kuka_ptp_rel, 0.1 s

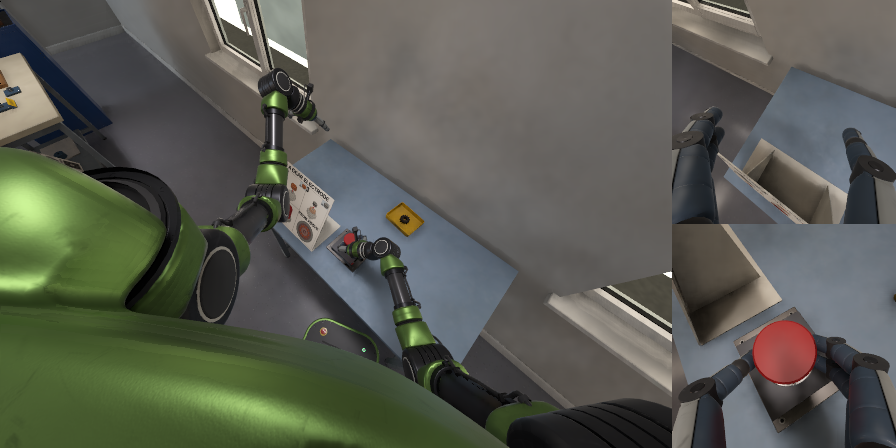R joints -30 3 79 52 -64 50, 486 120 947, 48 39 -79, 64 -77 1, 50, tips 0 -33 145, 12 34 147, -12 35 146. L joints 21 42 76 38 -97 67, 771 416 1255, 57 21 -80, 5 -97 -22, 126, tips 0 75 145, 12 -74 147, -12 -74 147. Torso joints 836. Camera 96 26 1823, 45 18 -87, 38 -93 0

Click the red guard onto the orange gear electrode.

R: PTP_REL {A1 0.00, A2 0.12, A3 -0.66, A4 0.21, A5 0.33, A6 -0.47}
R: GRIP(35.2)
